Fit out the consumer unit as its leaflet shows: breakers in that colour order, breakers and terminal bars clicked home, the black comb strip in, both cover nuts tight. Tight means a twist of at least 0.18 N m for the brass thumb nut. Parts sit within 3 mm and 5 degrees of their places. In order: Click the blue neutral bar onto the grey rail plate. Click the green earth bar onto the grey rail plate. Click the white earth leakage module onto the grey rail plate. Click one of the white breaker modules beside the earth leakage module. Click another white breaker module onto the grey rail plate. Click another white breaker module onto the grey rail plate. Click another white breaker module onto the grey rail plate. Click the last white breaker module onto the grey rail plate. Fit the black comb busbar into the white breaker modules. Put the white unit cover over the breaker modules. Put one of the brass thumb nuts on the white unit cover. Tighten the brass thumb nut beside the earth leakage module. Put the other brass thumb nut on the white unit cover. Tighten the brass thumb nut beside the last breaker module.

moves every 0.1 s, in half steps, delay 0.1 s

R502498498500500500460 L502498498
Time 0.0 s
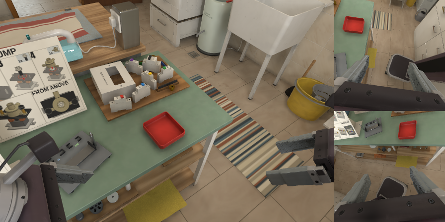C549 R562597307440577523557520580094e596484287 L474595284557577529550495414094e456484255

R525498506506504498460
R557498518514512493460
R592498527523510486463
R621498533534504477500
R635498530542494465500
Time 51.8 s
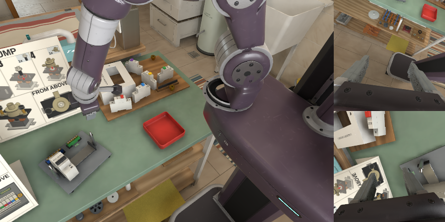C549 R439636375472587540538548421062e490525351 L547616233456577546568495573094e580505224

R565492616522544521500
R575492619513548515500
R582494614505550512500
R588494608497552508500
R594496604490552507500
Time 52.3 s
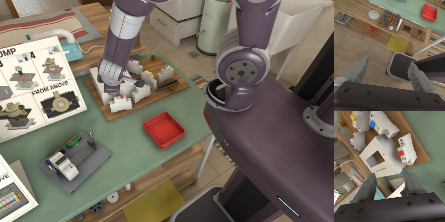C549 R457634406481578559495559420062e499528361 L547616233456577546568495573094e580505224

R597498597478552504500
R599500587468550502500
R588500574464544503500
R572500559464538505500
R555498544470530504500
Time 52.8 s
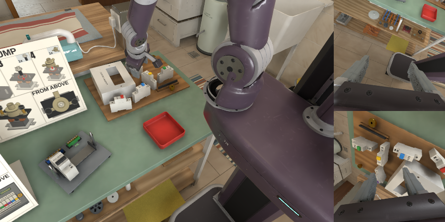C549 R481634430501591541457537418062e506522381 L547616233456577546568495573094e580505224

R542498531478522504500
R534498524482516503500
R532498524484516503500
R536498527484518503500
R542500533480520503500
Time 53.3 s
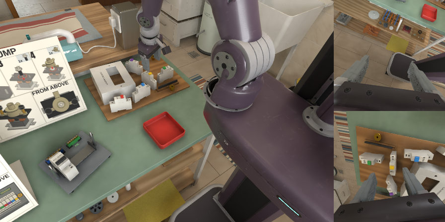C549 R492634438504598521440519422062e509517398 L547616233456577546568495573094e580505224

R558504548476526506500
R568512559475530510500
R558528552481526509500
R541538535490518505500
R519526515
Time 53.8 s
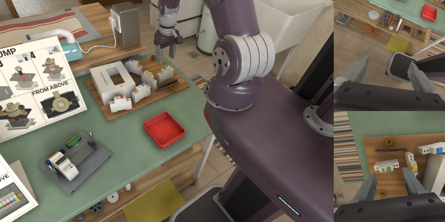C549 R507639451500600500423500436062e520523412 L547616233456577546568495573094e580505224

R504508502
hold
R502498498500502500500
hold
hold
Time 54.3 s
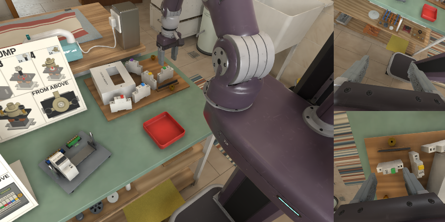C549 R509641453500600500421500438062e521527415 L547616233456577546568495573094e580505224

hold
R500498498
R500498496
R498498496
R500498496
hold
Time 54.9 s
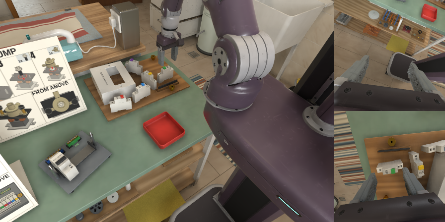C549 R508641452500600500421500438062e521527415 L547616233456577546568495573094e580505224

hold
hold
R500516500
R500534502502498500500
R500546502
R500550500
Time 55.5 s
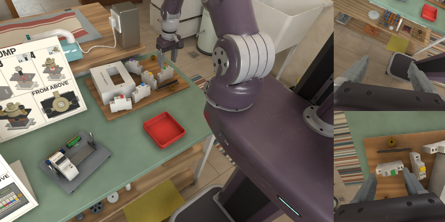C549 R508645452500600500422500438062e521529416 L547616233456577546568495573094e580505224

R502542500
R502528500
R500514498
hold
hold
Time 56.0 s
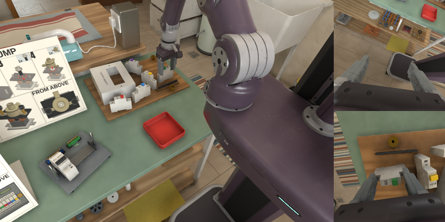C549 R508655453500600500422500437062e519537419 L547616233456577546568495573094e580505224

R502496500500500500460
R502498500500500500460
R502498498500500500460
R500498498500500500490
R500498500500500500490
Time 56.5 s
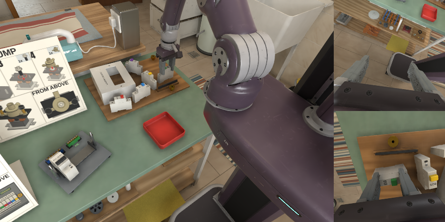C549 R508655453500600500422500437044e519537419 L547616233456577546568495573094e580505224

R500498500500500500490
hold
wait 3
R500464498502498500500
R498426496506496498500
R491396489514492493500
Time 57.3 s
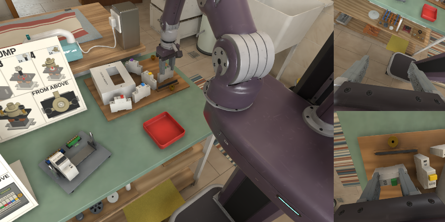C549 R508653453500600501422501437044e520535418 L547616233456577546568495573094e580505224

R481384481523486488500
R470394474529480486500
R460414469531478488500
R455438465529476490500
R455456463527476490500
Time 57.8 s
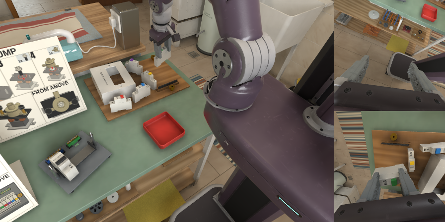C549 R502626448507597524433522429044e516512400 L547616233456577546568495573094e580505224

R451468459525474490500e473482438
R443474454527472490500
R428484441531464492500
R413492430531456492500
R406498419524452492500
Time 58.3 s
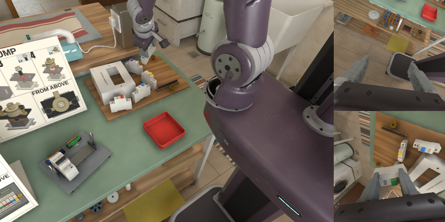C549 R486617435505586551457548424044e509509381 L547616233456578546568495573094e580505224

R405502411514450493500
R409506406508450493500
R413508400501450492500
R418508394493450488500
R426508391485450487500
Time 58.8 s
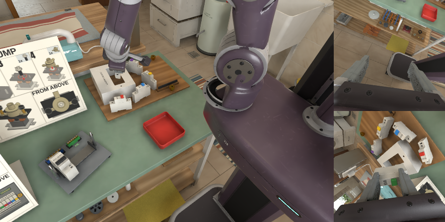C549 R460618410485578561497561421044e500512364 L547616233456577546568495573094e580505224

R434508392479454485500
R447508400475458482500
R460508417475466482500
R469506432477474486500
R476504442479478487500
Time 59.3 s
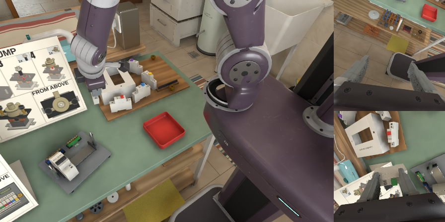C549 R444621382478590538538544419044e493510355 L547616233456577546568495573094e580505224

R480502445481478487500
R478502441481478485500
R475504434479478483500
R468506414476472480500
R463510398474466478500
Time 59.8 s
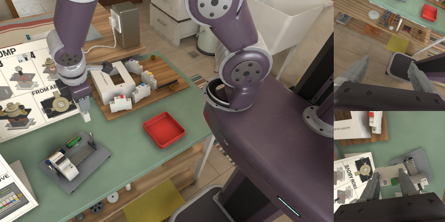C549 R438622365486597518560523423044e487510352 L547616233456577546568495573094e580505224

R460530393476466480500
R463554402481470485500
R476586440487482493500
R493608480494492498500
R500600500
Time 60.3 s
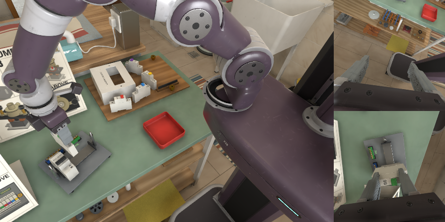C549 R429635340501600501580500440044e475525343 L547616233456577546568495573094e580505224

R500572504
R500538504
R500510502
hold
hold
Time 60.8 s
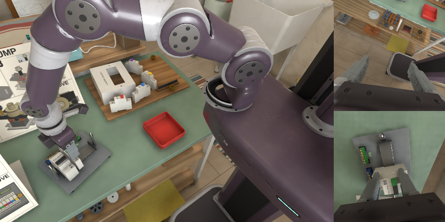C549 R429652340501600500581499441044e470538343 L547616233456577546568495573094e580505224

hold
hold
R502498504
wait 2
R502498502
hold
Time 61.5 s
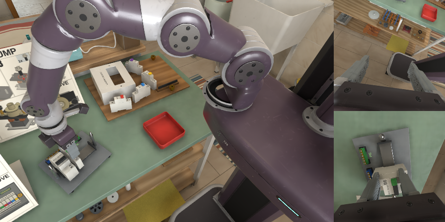C549 R429652340501600500581500441044e470538343 L547616233456577546568495573094e580505224

hold
R498500494502500502500
R495502490
R497504492500500502500
R500504498
R502506500
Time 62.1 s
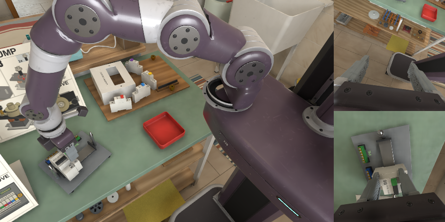C549 R428653339500600501580501441044e469539342 L547616233456577546568495573094e580505224

R502508500
R502510500
R502512500
R502516500
R502520500
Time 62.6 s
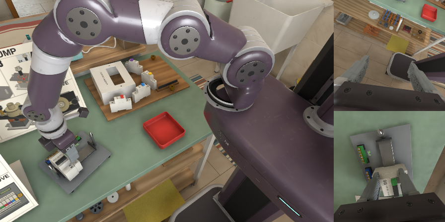C549 R428654339499600501581501441044e469540342 L547616233456577546568495573094e580505224

hold
hold
hold
hold
R502502500
R502496500
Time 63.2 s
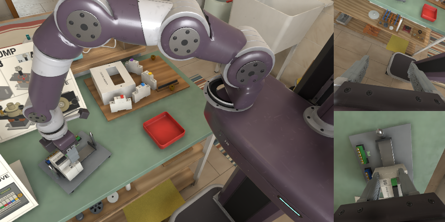C549 R428655339499600501581501441044e468541342 L547616233456577546568495573094e580505224

R502494500
hold
hold
R502496500502500500514
R502498500502500500511
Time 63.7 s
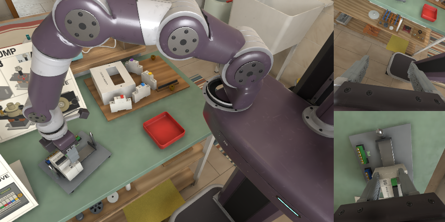C549 R428655339499600501581501441044e469540342 L547616233456577546568495573094e580505224

hold
hold
hold
R502464502
R504428506500504502500
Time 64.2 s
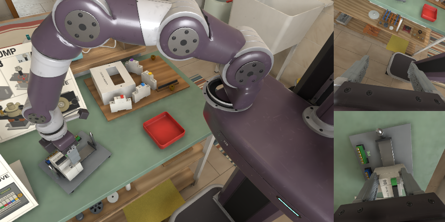C549 R429655339499600502581501441055e469541342 L547616233456577546568495573094e580505224

R514418527507520510500
R522428551513538517507
R522452555514540521500
R520476549514534521500
R515490541513528519500
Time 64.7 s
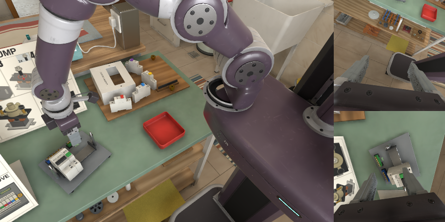C549 R432638347489599509565515425062e477523344 L547616233456577546568495573094e580505224

R512494533511526517500
R512494529509524515500
R512494527509522515500e512498499
R512496529509524515500
R514496531507526518500
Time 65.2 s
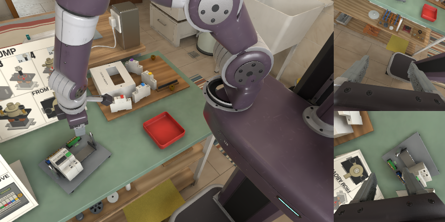C549 R435636357476594524540532414062e481521345 L547616233456577546568495573094e580505224

R517494539507532520500
R521494547506540522500
R528494556502550524500
R533494566496562524500
R537494570490568523500
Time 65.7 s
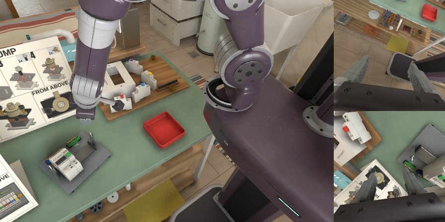C549 R440635370469588537498539408062e489523348 L547616233456577546568495573094e580505224

R539496569483568521500
R539496565477568516500
R538498559471566508500
R536500552470558500500
R529498542472546498500
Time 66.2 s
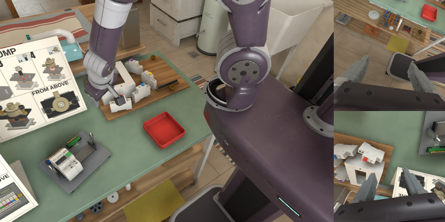C549 R450635387481592534439516423062e493521359 L547616233456577546568495573094e580505224

R522498532476536498500
R520500525480528497500
R518500523482526495500
R518500525482526495500
R522506530477532494500
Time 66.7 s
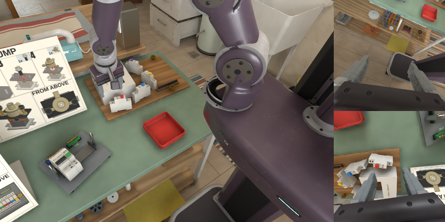C549 R455635395492598518418504443062e489516371 L547616233456577546568495573094e580505224

R527512536475538494500
R525526536478536496500
R520536531484532497500
R513526517490520499500
hold
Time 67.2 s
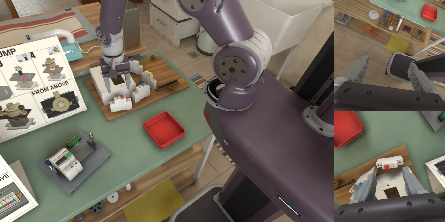C549 R461641404500600500404500471062e488522385 L547616233456577546568495573094e580505224

hold
hold
hold
hold
hold
hold
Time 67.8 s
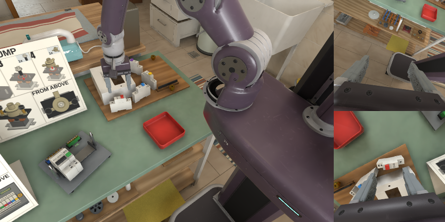C549 R461642405500600500404500472062e488523386 L547616233456577546568495573094e580505224

R500514496
R498532494502498500500
R498546496
R498548498500500500500
R500540500
R502530500
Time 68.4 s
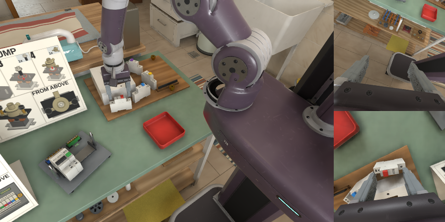C549 R460651404500600500404500471062e484530388 L547616233456577546568495573094e580505224

R502514500
hold
hold
R502498500500500500460
R502498500500500500460
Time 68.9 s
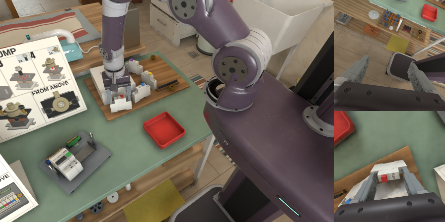C549 R460655404500600500404500471062e483534388 L547616233456577546568495573094e580505224

R502498500500500500460
R502498500500500500490
R502498500500500500490
R502498500500500500490
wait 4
R500464496500506506500
R495430488499514510500
R488418479495520518500
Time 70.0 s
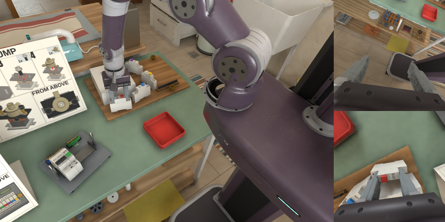C549 R460653404499600500404499473044e484531388 L547616233456577546568495573094e580505224

R484426469492522525500
R482440469490520523500
R482452469489516521500
R477456466488516523500e527472482
R475454458483520521500 Le502502506
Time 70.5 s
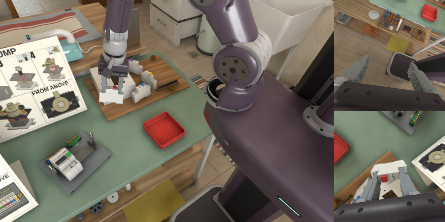C549 R455635396479598496403479491044e493517382 L547616233456577546568495573094e580505224

R467446438477528518500
R460442417471536514500
R460448413472536504500
R464462418475532494500
R469478432483526489500
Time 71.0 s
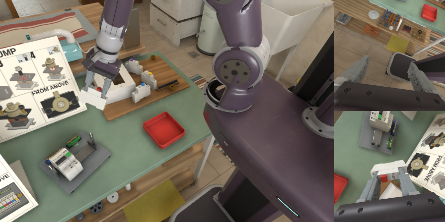C549 R446622378464592485408468523044e498509372 L547616233456577546568495573094e580505224

R476488444489520485500
R480494451495516482500
R485498457499514482500
R485502459503514482500
R485506459505514480500
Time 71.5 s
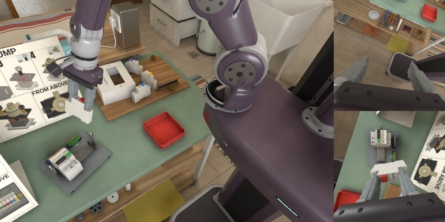C549 R439619363475595483411484543044e492507363 L547616233456577546568495573094e580505224

R483512455508514477500
R480518451512516477500
R478540443516520477500
R476566440517520479500
R485594461509512489500
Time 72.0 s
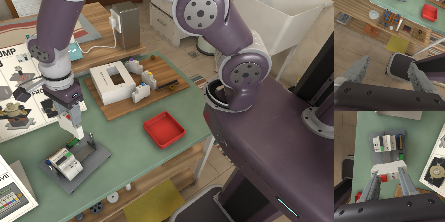C549 R434625349495600495416498555044e482515351 L547616233456577546568495573094e580505224

R497608486502506498500
R504596500
R504570504
R504536504500500502500
R502510502
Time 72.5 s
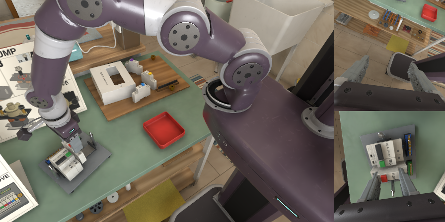C549 R432648344501600500420501560044e470535346 L547616233456577546568495573094e580505224

hold
hold
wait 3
R502496502
hold
hold
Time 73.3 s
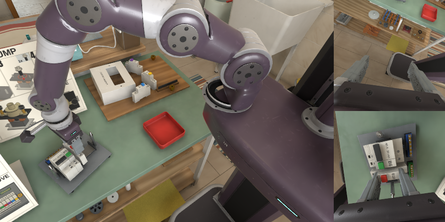C549 R432651344500600500420500560044e470536346 L547616233456577546568495573094e580505224

hold
R500500494
R499504488500500502500
R499504492
R502504498
R502506500
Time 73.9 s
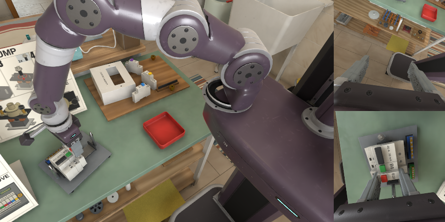C549 R431653343500600500420500560044e470537345 L547616233456577546568495573094e580505224

R502508500
R500510500
R502512500
R502514500
R502518500
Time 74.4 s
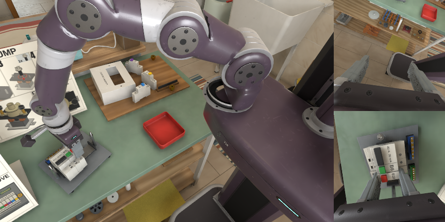C549 R431655343499600500420499560044e469538345 L547616233456577546568495573094e580505224

hold
hold
hold
R502502500
R502496500
R502494500
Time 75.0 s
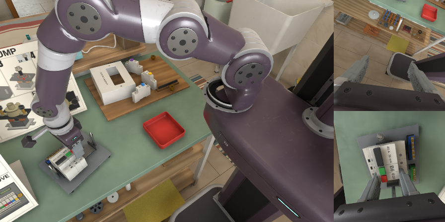C549 R431655343499600500420499560044e469539345 L547616233456577546568495573094e580505224

hold
hold
hold
R502496500498500502514
R502498500498500502511
R502500500500500500500
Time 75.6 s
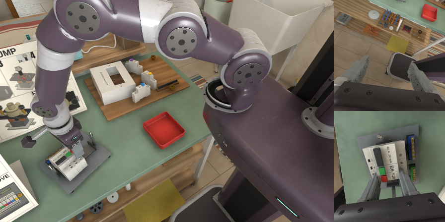C549 R431655343499600500420499560056e469539345 L547616233456577546568495573094e580505224

hold
hold
hold
hold
R504464502
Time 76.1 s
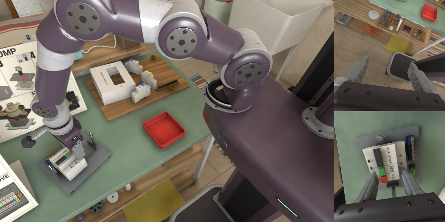C549 R431655343499600500420499560055e469539345 L547616233456577546568495573094e580505224

R504430506
R510416533494502506500
R518424561487502513507
R519450571483502519500
R517478565485502521500
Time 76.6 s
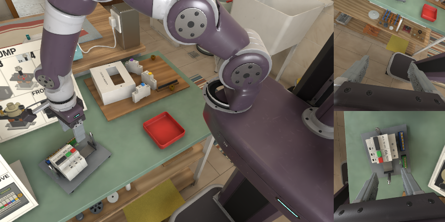C549 R433639351492599493420497560062e475525351 L547616233456577546568495573094e580505224

R514492553489502519500
R509496541491502517500
R508496533493500517500e513494535
R510496531493500517500
R510496533493500517500
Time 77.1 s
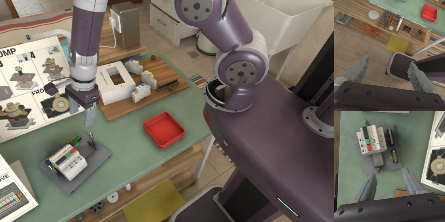C549 R436637364475596484422490562062e481520364 L547616233456577546568495573094e580505224

R509496535493498519500
R509494543494498525500
R512492555496500528500
R518490577499500536500
R523490601505498540500
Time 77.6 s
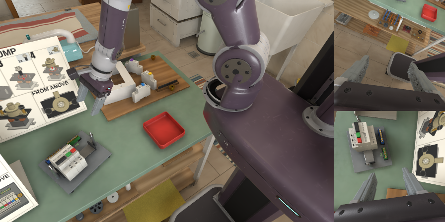C549 R439636377455587479425477562062e490523374 L547616233456577546568495573094e580505224

R531492618514496533500
R535494628524496520500
R539496629529496508500
R541496627530496496500
R541498617527496480500
